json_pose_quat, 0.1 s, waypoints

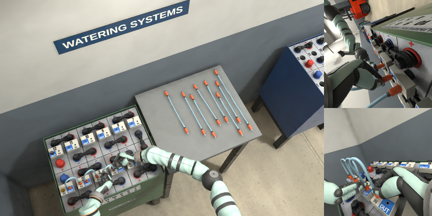R 562 140 930, -40 80 -44, 89 45 0, 0, tips 13 34 104, 14 49 107, 6 38 53. L 549 199 929, 91 8 -41, -11 99 -5, 0, tips 12 -35 105, 13 -50 107, 6 -38 52. Base. Camera 118 77 2394, 42 -15 -90, -30 -95 2
{"right": {"position": [0.562, 0.140, 0.930], "rotation": [0.449, -0.445, -0.724, -0.276], "gripper": 0.000, "thumb": [0.013, 0.034, 0.104], "index": [0.014, 0.049, 0.107], "middle": [0.006, 0.038, 0.053]}, "left": {"position": [0.549, 0.199, 0.929], "rotation": [0.543, -0.060, 0.838, 0.008], "gripper": 0.000, "thumb": [0.012, -0.035, 0.105], "index": [0.013, -0.050, 0.107], "middle": [0.006, -0.038, 0.052]}, "base": [0.000, 0.000, 0.000]}

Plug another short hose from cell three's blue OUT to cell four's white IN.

{"right": {"position": [0.562, 0.142, 0.921], "rotation": [0.448, -0.448, -0.726, -0.268], "thumb": [0.020, 0.076, 0.073], "index": [0.025, 0.001, 0.069]}, "left": {"position": [0.553, 0.201, 0.920], "rotation": [0.539, -0.054, 0.841, 0.011], "thumb": [0.020, -0.078, 0.071], "index": [0.025, -0.003, 0.070], "middle": [0.005, -0.038, 0.052]}, "base": [0.000, 0.001, 0.000]}
